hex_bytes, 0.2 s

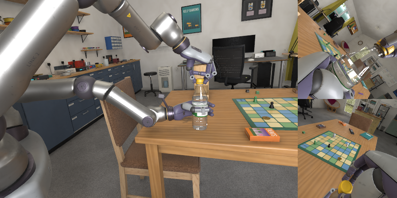R 191 135 680, 6 96 29, 98 0 -19, 23, tips 17 31 137, 24 72 138, 5 71 138, -11 29 85. L 219 251 648, 74 -5 -67, -67 -1 -74, 6, tips 17 -42 134, 24 -72 136, 6 -59 134, -13 -67 132. Camera 1099, -3 28 96, 99 10 0

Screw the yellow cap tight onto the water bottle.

8008008007F0800836EBF8008008007FF7F27FD8008008008008017D7800800800800800800FFF800800800800800800800800800800800800
